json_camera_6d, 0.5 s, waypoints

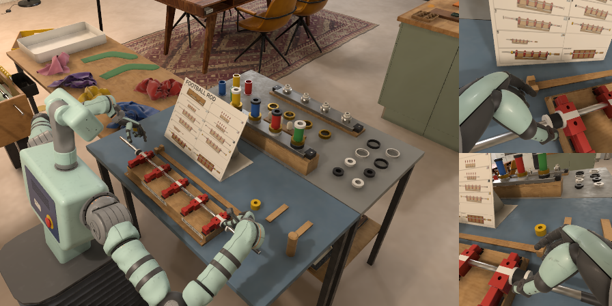R 15 224 1292, -61 16 77, 72 -30 63, 41, tips 12 3 105, 12 76 106, 5 38 64. L -397 -57 1643, 32 93 -18, -67 9 -74, 41, tips 13 -3 105, 13 -76 105, 5 -37 63. Base. Camera 1089, 0 -77 -64
{"right": {"position": [0.015, 0.224, 1.292], "rotation": [-0.333, -0.941, -0.066, 0.716, -0.298, 0.631], "gripper": 0.041, "thumb": [0.012, 0.003, 0.105], "index": [0.012, 0.076, 0.106], "middle": [0.005, 0.038, 0.064]}, "left": {"position": [-0.397, -0.057, 1.643], "rotation": [0.672, -0.359, -0.648, -0.666, 0.089, -0.741], "gripper": 0.041, "thumb": [0.013, -0.003, 0.105], "index": [0.013, -0.076, 0.105], "middle": [0.005, -0.037, 0.063]}, "base": [0.000, 0.000, 0.000]}

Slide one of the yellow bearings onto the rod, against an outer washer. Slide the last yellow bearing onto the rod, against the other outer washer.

{"right": {"position": [0.003, 0.153, 1.307], "rotation": [-0.565, -0.815, 0.130, 0.693, -0.384, 0.610], "gripper": 0.042, "thumb": [0.012, 0.002, 0.104], "index": [0.012, 0.076, 0.106], "middle": [0.005, 0.037, 0.063]}, "left": {"position": [-0.408, -0.100, 1.666], "rotation": [0.619, -0.044, -0.785, -0.767, 0.186, -0.615], "gripper": 0.042, "thumb": [0.013, -0.002, 0.104], "index": [0.013, -0.077, 0.105], "middle": [0.005, -0.037, 0.063]}, "base": [0.000, 0.000, 0.000]}
